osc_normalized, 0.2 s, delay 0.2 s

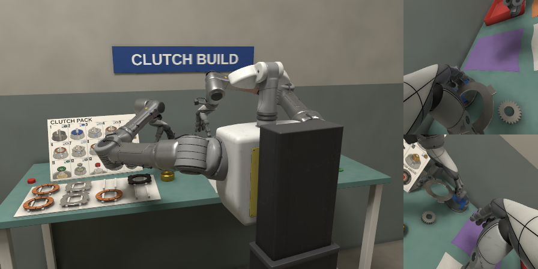R 562 16 212, 0 0 -100, 100 0 0, 104, tips 9 -10 133, 25 112 135, 7 113 135, -11 113 131. L 719 163 124, -4 0 -100, -58 81 2, 104, tips 9 9 133, 25 -128 125, 7 -126 129, -12 -129 121. Base. Camera -757 542 564, 90 -36 -25, -37 -93 0

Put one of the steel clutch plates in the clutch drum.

[0.000, 0.000, 0.000, 0.000, 0.000, 0.000, -1.00, 0.000, 0.000, 0.000, 0.000, 0.000, 0.000, 0.000, 0.000, 0.000, 0.000, 0.000, 0.000, 0.184, -0.123, 0.006, 0.000, 0.000, 0.000, -1.00, 0.000, 0.000, 0.000, 0.000, 0.000, 0.000, 0.000, 0.000, 0.000, 0.000, 0.000, 0.000, 0.000, 0.000, 0.000]
